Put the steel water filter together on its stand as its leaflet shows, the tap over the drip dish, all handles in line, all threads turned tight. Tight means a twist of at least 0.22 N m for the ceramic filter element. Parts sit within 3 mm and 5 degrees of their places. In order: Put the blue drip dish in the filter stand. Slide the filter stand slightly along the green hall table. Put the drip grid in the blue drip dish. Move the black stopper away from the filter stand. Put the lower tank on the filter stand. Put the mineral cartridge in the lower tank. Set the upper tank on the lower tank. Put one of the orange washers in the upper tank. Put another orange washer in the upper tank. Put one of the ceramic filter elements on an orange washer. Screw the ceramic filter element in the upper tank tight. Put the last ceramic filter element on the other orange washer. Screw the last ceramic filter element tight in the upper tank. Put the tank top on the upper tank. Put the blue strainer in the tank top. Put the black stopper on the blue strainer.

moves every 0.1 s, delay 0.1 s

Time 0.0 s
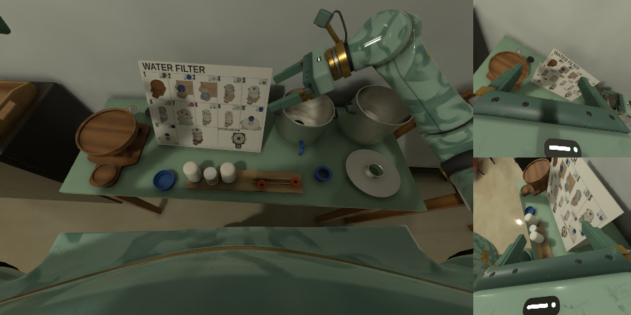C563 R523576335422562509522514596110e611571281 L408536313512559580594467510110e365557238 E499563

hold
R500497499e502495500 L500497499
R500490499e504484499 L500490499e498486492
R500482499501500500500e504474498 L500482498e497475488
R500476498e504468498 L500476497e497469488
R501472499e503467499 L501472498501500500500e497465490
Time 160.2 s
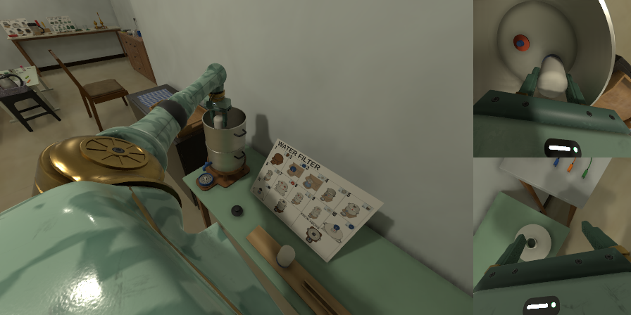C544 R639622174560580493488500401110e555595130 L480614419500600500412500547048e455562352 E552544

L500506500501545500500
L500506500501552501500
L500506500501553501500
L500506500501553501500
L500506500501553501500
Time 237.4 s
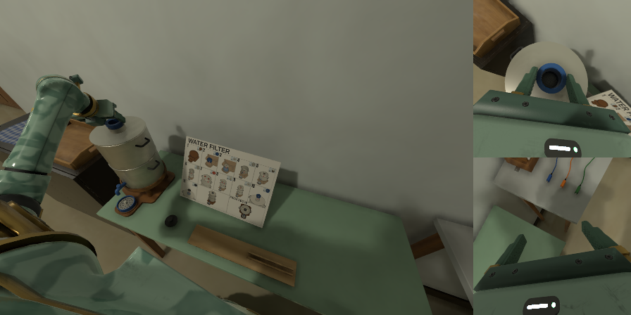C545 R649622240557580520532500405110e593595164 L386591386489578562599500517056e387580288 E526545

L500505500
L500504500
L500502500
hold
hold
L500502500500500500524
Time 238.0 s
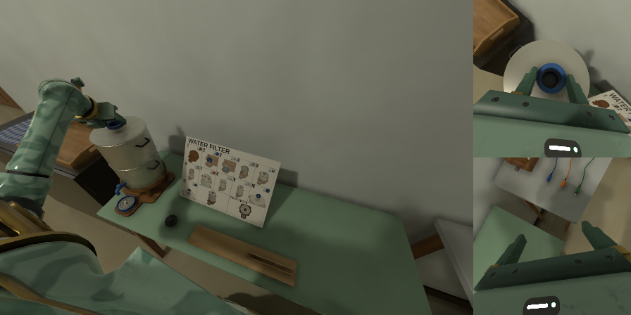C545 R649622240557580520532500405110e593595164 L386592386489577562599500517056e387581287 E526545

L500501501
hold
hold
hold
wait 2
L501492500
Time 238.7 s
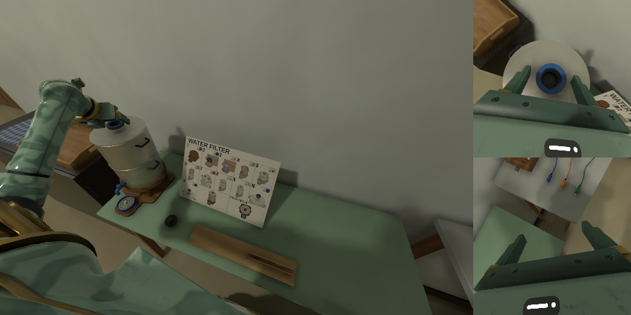C545 R649622240557580520532500405110e593595164 L386592386489577562599500517080e387581287 E526545

L504486499e499495505
L516486496500501500500e500496504
L530491492499502500500e500498502
L541495488498502500500e500498502
L547498485498502499500
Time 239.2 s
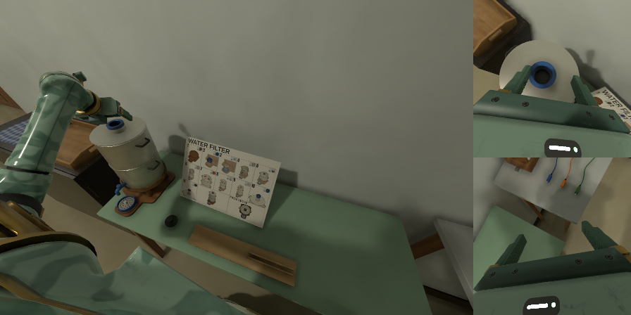C545 R649622240557580520532500405110e593595164 L393587384490578562599500516080e387580288 E526545

L552505480499503499500
L554513474498503500493e502506496
L549522470498503500500
L541530469498503499493
L531542468
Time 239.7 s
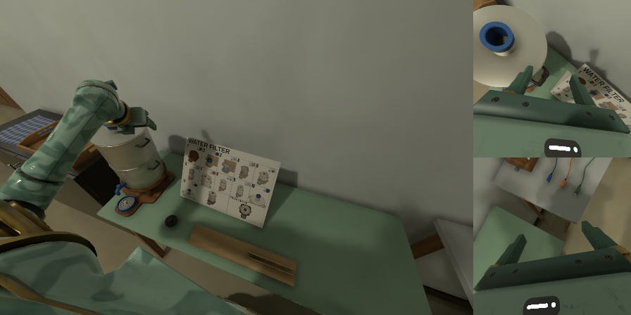C545 R649622240557580520532500405110e593595164 L419592373492579561599501512073e388582286 E526545

L522552467498502499494e512532464
L515557467
L510558468499502500493
L506559467499502500500e507516450
L503558466499502500500e507511450
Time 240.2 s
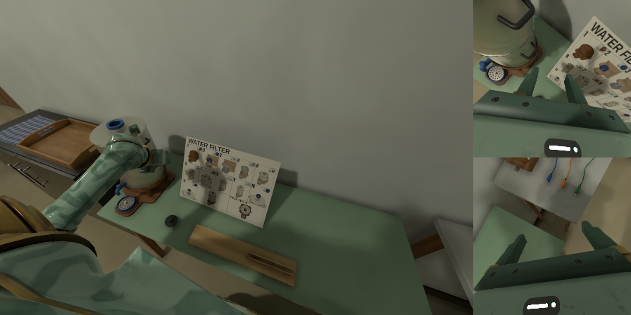C545 R649622240557580520532500405110e593595164 L430619356495580559600500509052e393596267 E526545

L501558466499502500500e505505453
L499558466499502500500e505500458
L497557467e505499463
L497554468499501500500e506498469
L497547472499502500500e506499476
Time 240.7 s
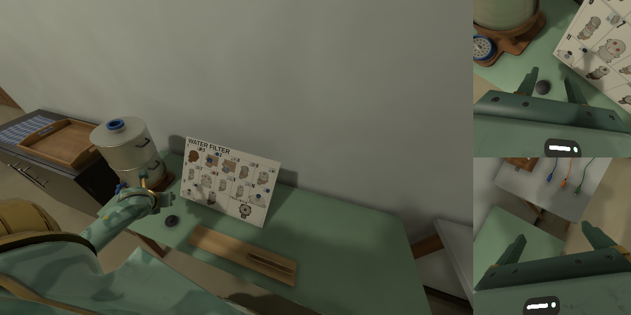C545 R649622240557580520532500405110e593595164 L430650337497581558600500505052e396598244 E526545

L498538478
L498527484
L499515490
L499507495
hold
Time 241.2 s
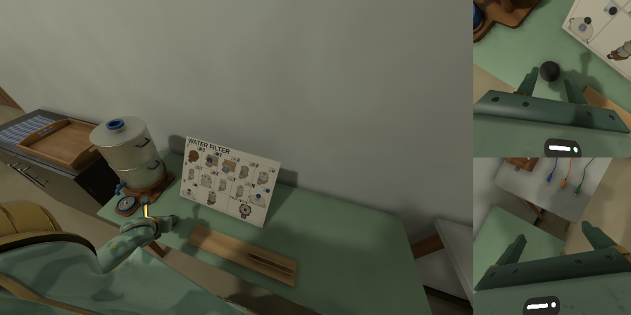C545 R649622240557580520532500405110e593595164 L429668326498582557600500504052e399598235 E526545

hold
hold
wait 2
L499504506
L498509511
L499515514
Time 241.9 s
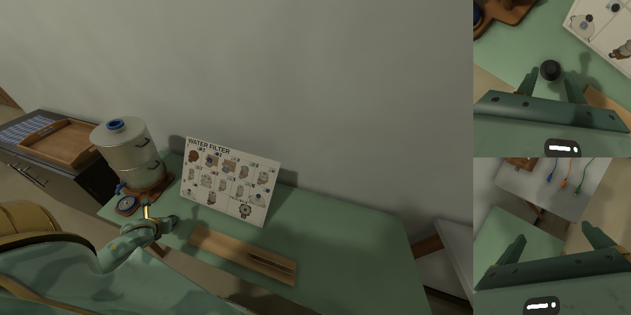C545 R649622240557580520532500405110e593595164 L429669327498582557600500504052e399599236 E526545

L499519512
L499516508500501499500
L500510503500501499460
L500505501500500500460
L500502500500499500460
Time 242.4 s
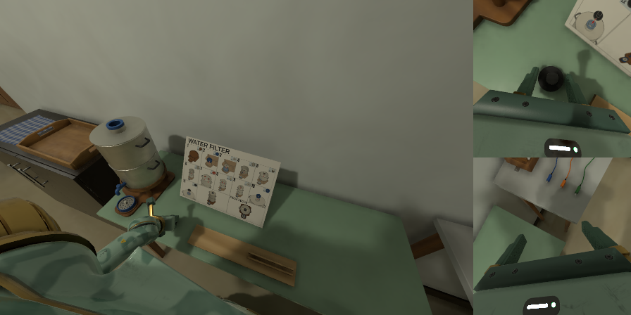C545 R649622240557580520532500405110e593595164 L429677332499582557600500503051e400601242 E526545

L500500500500499500478
L500500500500500500500
hold
hold
hold
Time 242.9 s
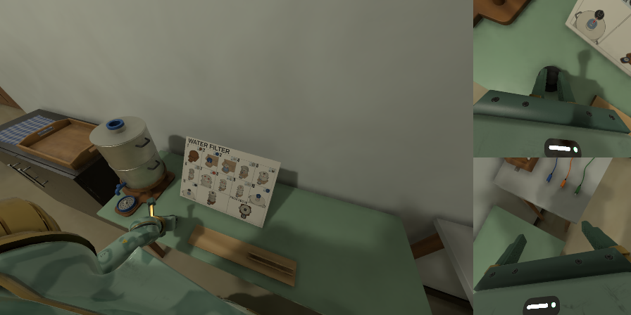C545 R649622240557580520532500405110e593595164 L429678332498582557600500503021e401602242 E526545

hold
L500492500e500499497
L499483502e496496497
L498468507e490493502
L497456512500499500500e485490507
L496446517e483489512
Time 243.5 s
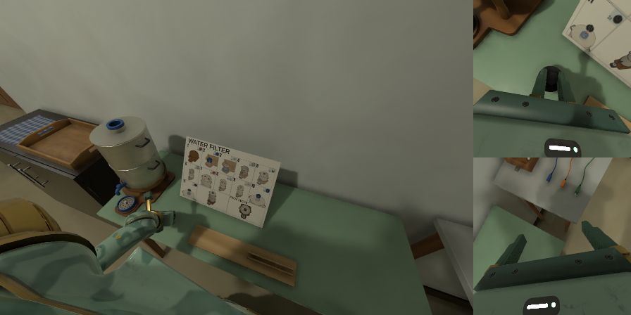C545 R649622240557580520532500405110e593595164 L428668334498582557600500504021e399600242 E526545

L496442520500499500500e484489516
L495441521500499500500e485489521
L494441521500499500500e485488525
L494441521500499500500e485487529
L493441522500498500500e486485532
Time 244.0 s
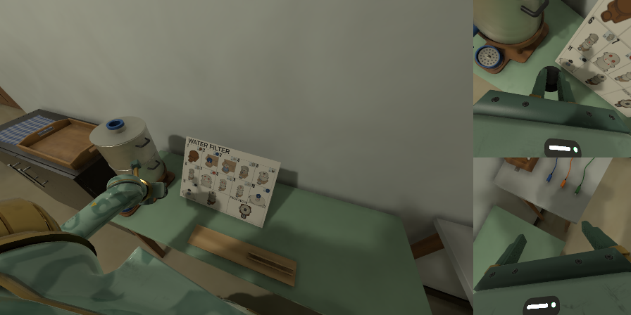C545 R649622240557580520532500405110e593595164 L425637345497582557600499506021e390594250 E526545

L492441522e486482535
L491441521500499500500e486478536
L489441520500498500500e485473536
L487441520e486469534
L484444522500498500500e488468531
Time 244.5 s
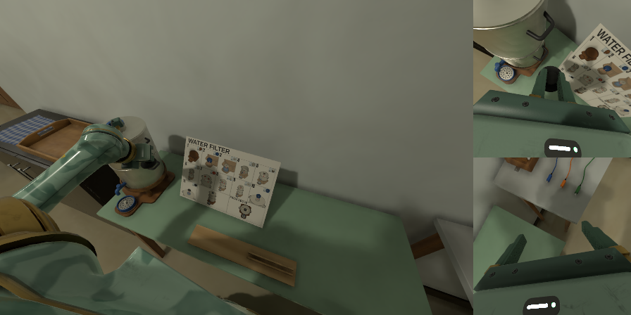C545 R649622240557580520532500405110e593595163 L420606356496582557600499509021e382583268 E526545

L479450524500498500500e491470527
L470460527500497501500e495477522
L462471529500497501500e497484515
L457481528501497500500
L456489525501497500500
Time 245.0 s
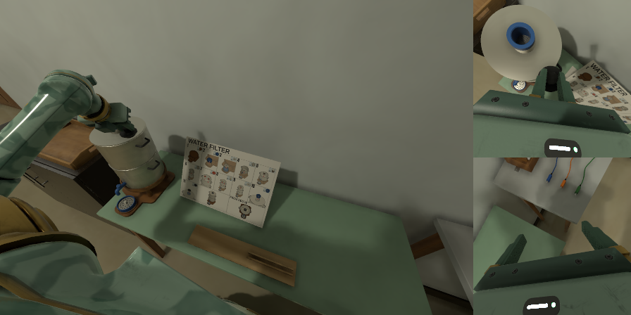C545 R649622240557580520532500405110e593595163 L405584370493582556599500513021e378570281 E526545

L460496519501497501500
L467500515
L477502510501498501500
L485502506
L493502502500499500500
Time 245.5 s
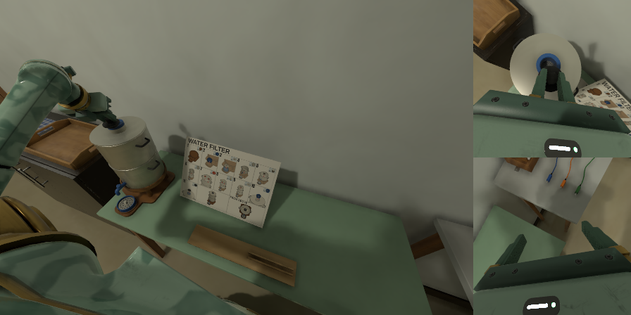C545 R649622240557580520532500405110e593595163 L388583379491582556599500517021e379568283 E526545

hold
L500500500
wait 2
L500500500
L499500502
L499500504
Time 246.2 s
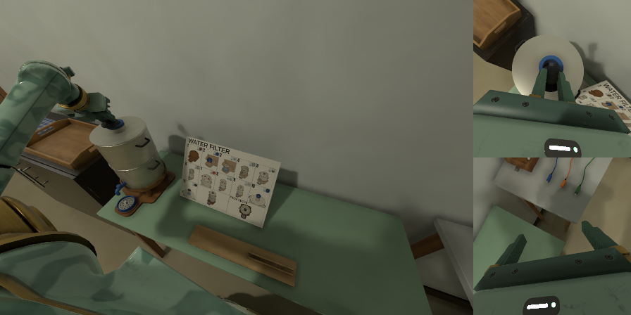C545 R649622240557580520532500405110e593595164 L387584379491582556599499517021e379568284 E526545

L499500505
L499500505
L499500505
L499500505
L498500505
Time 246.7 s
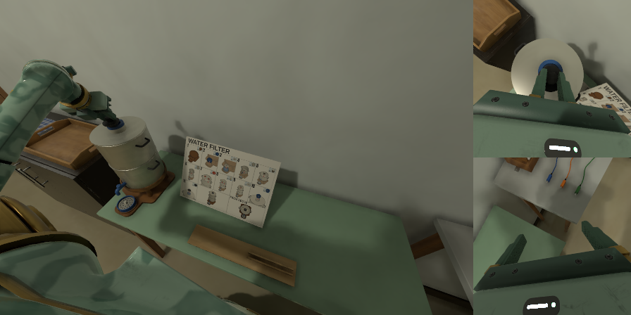C545 R649622240557580520532500405110e593595164 L386584382491582556599500517021e379566285 E526545

L499500505
L499500505
L499500505
L499500505
L499500504
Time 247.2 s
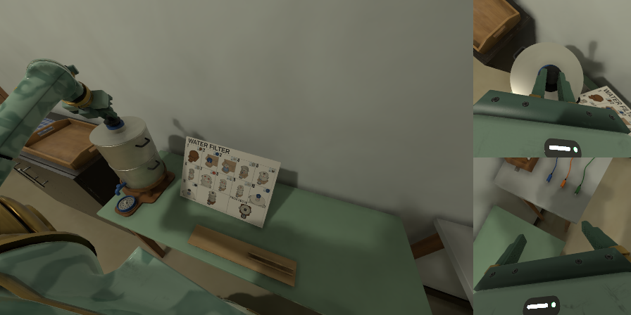C545 R649622240557580520532500405110e593595164 L386584385491582556599500517021e379564287 E526545

L499502503
L500504501
L500505500
L500505499
L500505500
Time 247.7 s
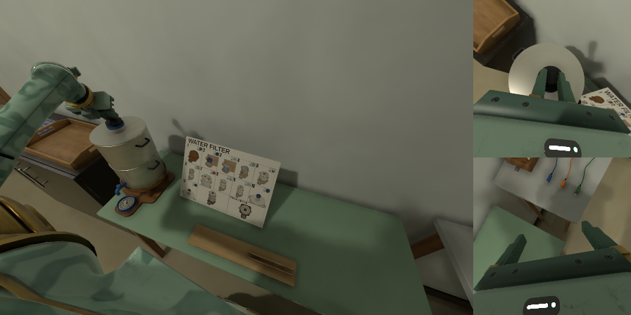C545 R649622240557580520532500405110e593595164 L385586386491582556599499517021e379564288 E526545

L500505500
hold
hold
L500501500500500500523
L500500501
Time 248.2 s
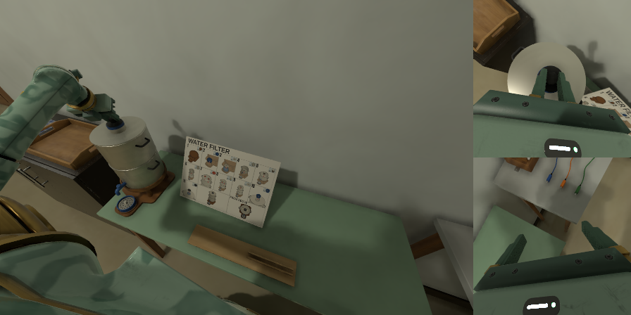C545 R649622240557580520532500405110e593595164 L385588386490582557599500517021e379565287 E526545

hold
hold
hold
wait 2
L500492499
L500484496
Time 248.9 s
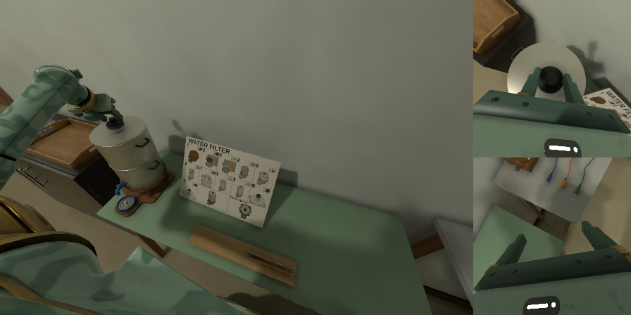C545 R649622240557580520532500405110e593595163 L385588386490582556599500517044e379564287 E526545

L501482484502500501500
L501485469503500502527
L500489453504500502500
L500491441504500502535
L500494435501500502500
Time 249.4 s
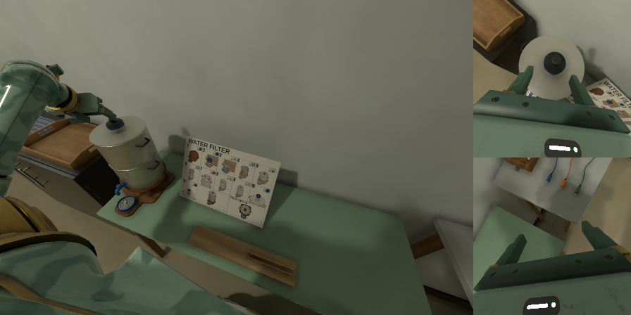C545 R649622240557580520532500405110e593595163 L386580371489579561599501517085e379572280 E526545

L501496436497500500500
L501499444495500498500
L501500454495500498500
L501500468496500498500
L501500481496500498500
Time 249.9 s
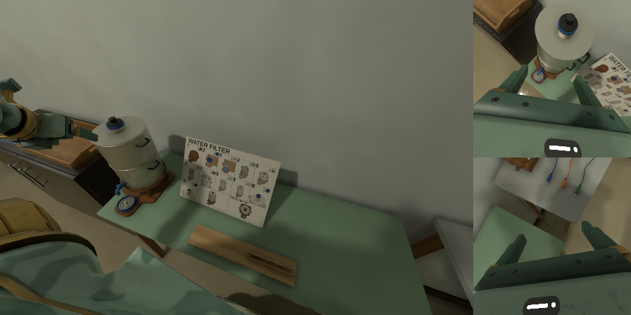C545 R649622240557580520532500405110e593595164 L386577342489580558599501517090e380581258 E526545

L501501491
hold
L500500500
hold
hold
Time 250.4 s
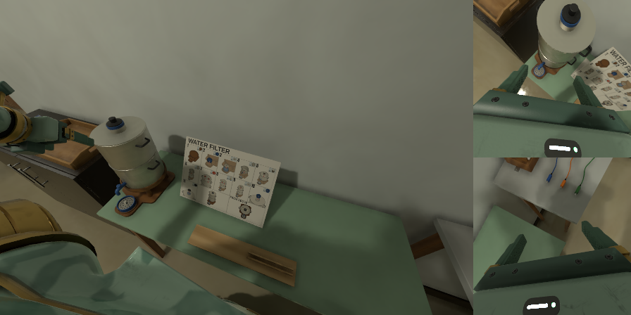C545 R649622240557580520532500405110e593595164 L386578338491582556599500517090e379580255 E526545

hold
hold
hold
hold
hold
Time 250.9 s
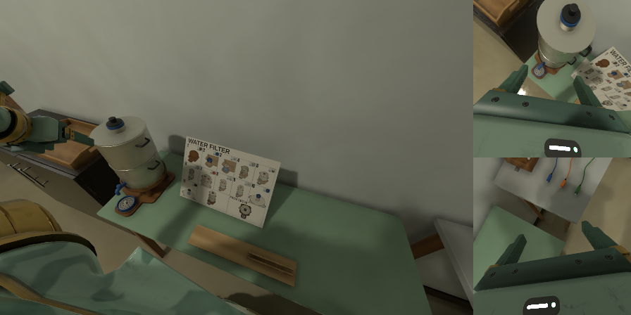C545 R649622240557580520532500405110e593595164 L387578338491582556599500517090e379580255 E526545

hold
hold
hold
hold
hold
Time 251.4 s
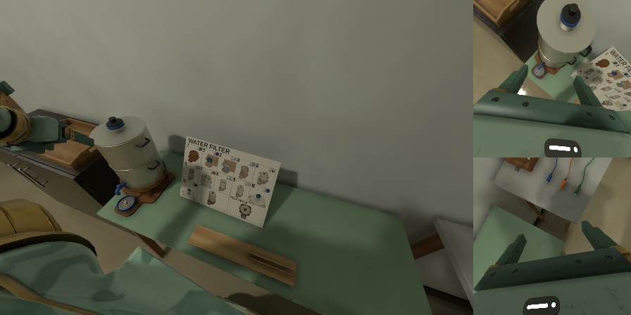C545 R649622240557580520532500405110e593595164 L387578338491582556599500517090e379580255 E526545

done
